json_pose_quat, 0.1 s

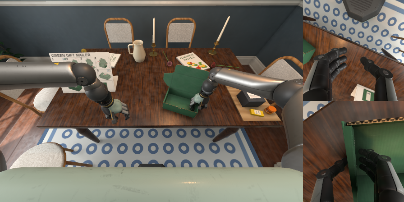R 567 -327 785, 0 0 -100, 36 93 0, 26, tips 0 -22 145, 23 21 147, 0 21 147, -23 22 147. L 419 169 933, 6 -16 -99, -29 94 -17, 34, tips 0 27 145, 23 -24 146, 0 -25 147, -23 -25 147. Base. Head 0 55. Camera 128 0 1497, 57 0 -82, 0 -100 0
{"right": {"position": [0.567, -0.327, 0.785], "rotation": [0.002, 0.181, 0.983, -0.002], "gripper": 0.026, "thumb": [0.000, -0.022, 0.145], "index": [0.023, 0.021, 0.147], "middle": [0.000, 0.021, 0.147], "ring": [-0.023, 0.022, 0.147]}, "left": {"position": [0.419, 0.169, 0.933], "rotation": [0.015, -0.151, 0.985, -0.084], "gripper": 0.034, "thumb": [0.000, 0.027, 0.145], "index": [0.023, -0.024, 0.146], "middle": [0.000, -0.025, 0.147], "ring": [-0.023, -0.025, 0.147]}, "base": [0.000, 0.000, 0.000], "head": [0.001, 0.960]}

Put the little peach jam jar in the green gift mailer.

{"right": {"position": [0.567, -0.327, 0.787], "gripper": 0.025}, "left": {"thumb": [0.000, 0.026, 0.145], "index": [0.023, -0.025, 0.147], "ring": [-0.023, -0.024, 0.147]}, "head": [0.002, 0.959]}
